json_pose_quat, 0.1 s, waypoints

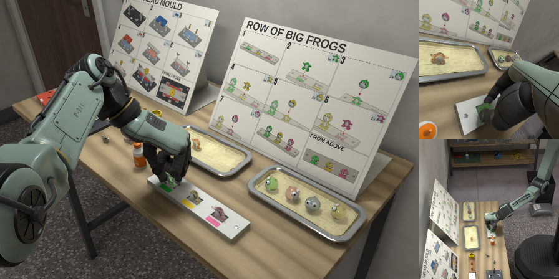R 499 292 38, -4 -2 -100, 73 -68 -1, 3, tips 20 41 148, 22 72 150, 8 54 75, -13 52 67. Camera 197 -237 551, 50 65 -57, 77 -63 -3
{"arm": {"position": [0.499, 0.292, 0.038], "rotation": [0.004, 0.917, 0.397, -0.023], "gripper": 0.003, "thumb": [0.020, 0.041, 0.148], "index": [0.022, 0.072, 0.150], "middle": [0.008, 0.054, 0.075], "ring": [-0.013, 0.052, 0.067]}}

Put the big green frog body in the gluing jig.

{"arm": {"gripper": 0.004, "thumb": [0.020, 0.040, 0.148], "index": [0.022, 0.073, 0.150], "ring": [-0.013, 0.051, 0.067]}}
